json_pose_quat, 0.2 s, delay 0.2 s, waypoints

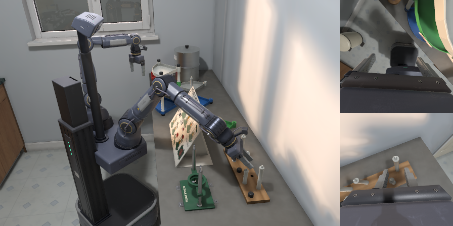R 199 -844 159, 36 -59 -73, -85 -52 0, 42. L 415 162 258, 0 0 -100, 0 -100 0, 110. Base. Camera -685 -1272 936, 61 62 -49, 70 -71 -3
{"right": {"position": [0.199, -0.844, 0.159], "rotation": [0.182, 0.811, -0.453, 0.321], "gripper": 0.042}, "left": {"position": [0.415, 0.162, 0.258], "rotation": [0.001, -1.000, 0.000, 0.001], "gripper": 0.110}, "base": [0.000, 0.000, 0.000]}

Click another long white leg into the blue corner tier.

{"right": {"position": [0.210, -0.860, 0.137], "rotation": [0.180, 0.813, -0.452, 0.320]}, "left": {"rotation": [0.000, -1.000, 0.000, 0.000]}, "base": [0.000, 0.000, -0.001]}
